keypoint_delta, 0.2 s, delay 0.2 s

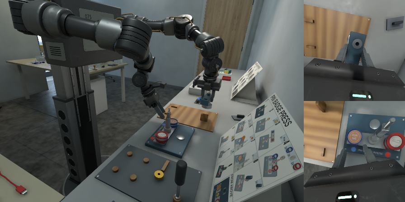R 65 368 725, 54 84 -6, -11 0 -99, 51. L 319 319 826, 13 97 22, 86 0 -51, 40. Base. Camera 451, 1 38 92, 100 -3 0

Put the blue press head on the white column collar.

R469493422451517525486518537 L454482466478499503553499473 B500500500
